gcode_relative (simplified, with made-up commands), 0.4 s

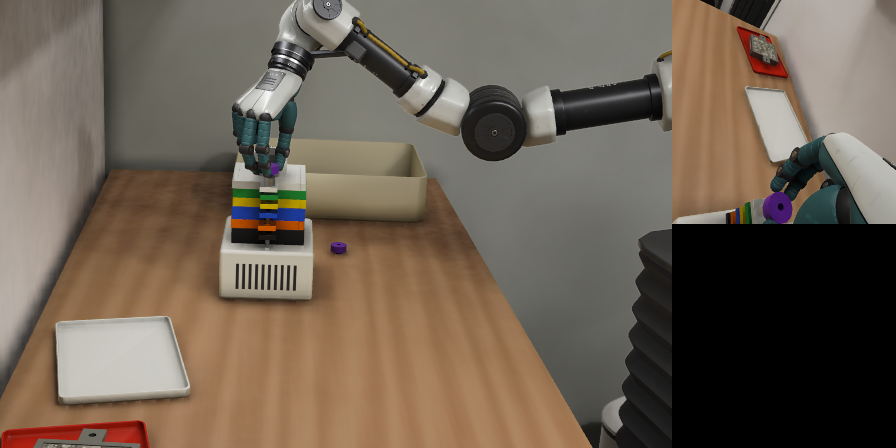R 668 -311 209, 0 0 -100, 72 70 0, 25, tips 16 26 125, 24 66 125, 6 66 125, -10 40 66, -22 39 59. Base. Camera 948 1263 623, -23 -93 -30, -97 22 5

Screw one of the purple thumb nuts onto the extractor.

G91 G1 X-0.3 Y0.2 Z-1.0 A-0.3 B0.1 C-32.6 S5.6
M100 (thumb) 1.1 18.5 -5.0
M100 (index) -1.2 -4.1 -2.0
M100 (middle) 0.2 -5.2 -2.8
M100 (ring) 0.0 0.0 -3.0
M100 (little) 0.8 0.0 -2.7
